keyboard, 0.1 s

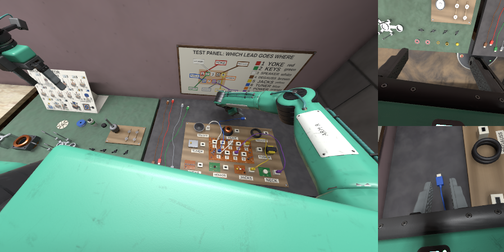R 347 670 527, 77 64 3, 0 4 -100, 30. L -503 297 362, 0 100 0, 98 0 -20, 110. Base. Camera 764, 0 85 53, 100 0 0

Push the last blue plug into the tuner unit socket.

R> d1 f5 w2 k1 q1 l1
